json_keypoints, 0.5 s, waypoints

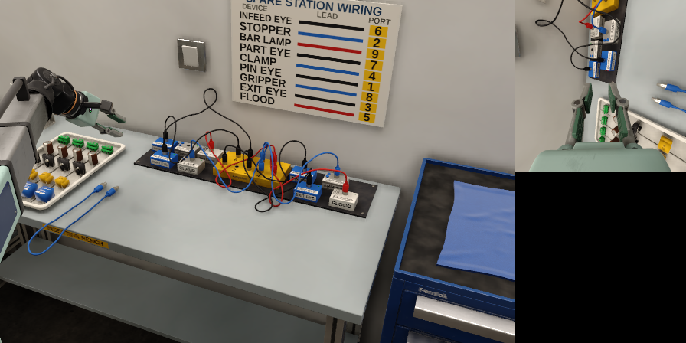R 827 315 166, 71 -26 -66, -70 -14 -70, 28. Base. Camera -130 -475 753, 79 33 -52, 39 -92 1
{"arm": {"points": [742.6, 346.2, 244.9, 844.1, 318.2, 182.6, 810.7, 311.4, 149.4]}, "base": [0.0, 0.0, 0.000]}

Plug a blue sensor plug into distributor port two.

{"arm": {"points": [664.5, 323.3, 201.1, 771.7, 331.3, 142.7, 757.0, 288.1, 129.3]}, "base": [0.0, 0.2, 0.000]}
